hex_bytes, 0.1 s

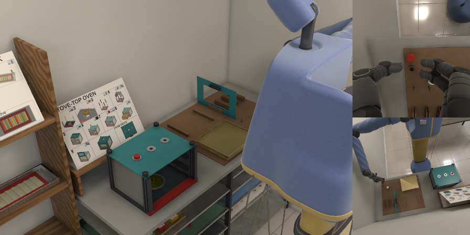R 605 1350 2236, 0 100 -1, -75 -1 -66, 38, tips 0 -31 159, 15 30 161, -15 29 160. Base. Camera 1440, -1 54 84, 100 2 0

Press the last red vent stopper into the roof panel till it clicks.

7FB7F885F800800800BF8800800800800800800800800800800800800
